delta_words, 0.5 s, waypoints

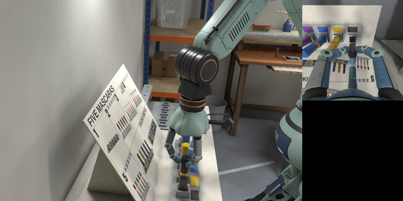R 106 442 629, -1 100 1, -59 0 -80, 17, tips 0 -17 145, 14 8 145, -14 8 146. Base. Camera 559, 2 41 91, 100 -4 0

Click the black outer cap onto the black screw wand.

R right 1 up 33 away 15 tipright 1 open 18t500491501i508505501m491505500 B500500500
